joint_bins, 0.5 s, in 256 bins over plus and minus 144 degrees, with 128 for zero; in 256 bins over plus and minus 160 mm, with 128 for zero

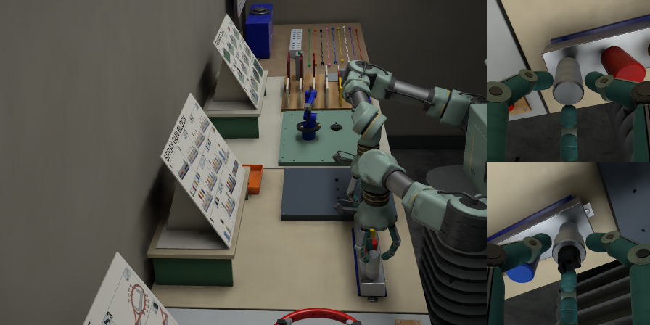R joints 108 19 -96 114 -106 100 33, 399 -32 93, 0 0 -100, -88 -48 0, 41, tips 0 -28 147, 25 14 147, -25 14 146. L joints 110 48 -99 119 -110 107 -44, 423 222 96, 0 0 -100, 19 -98 0, 38, tips 0 27 146, 23 -13 146, -24 -14 147. Torso joints 299. Base. Camera 693 1539 1037, 2 -89 -46, -100 0 -5

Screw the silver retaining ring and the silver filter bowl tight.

131 128 125 128 131 124 72 75 128 128 128 128 128 128 128 128 128 123 128 135 128 124 134 183 69 128 128 129 128 128 128 128 128 128 128 128 128 128
